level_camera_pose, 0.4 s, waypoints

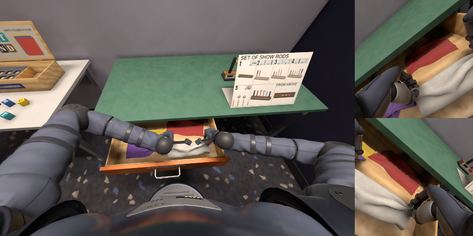R 171 647 292, 1 100 -8, -8 9 99, 0, tips 16 37 124, 23 52 126, 5 52 126, -12 47 122, -27 49 109. L -34 647 276, 6 99 -8, 6 -8 -99, 0, tips 16 -42 123, 22 -55 126, 4 -55 125, -12 -49 122, -27 -51 109. Base. Head -3 54. Camera 1381, 0 81 58, 100 0 0
R543662323501600492492509599000t500500500i500500500m500500500r500500500l500500500 L491662319506599492506492401000t500500500i500500500m500500500r500500500l500500500 B500500500 E500500

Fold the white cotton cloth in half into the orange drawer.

R542666331500600496492504600000t501523491i497487495m500493497 L491666327506600497507496400000t502483493i499512496m500506497
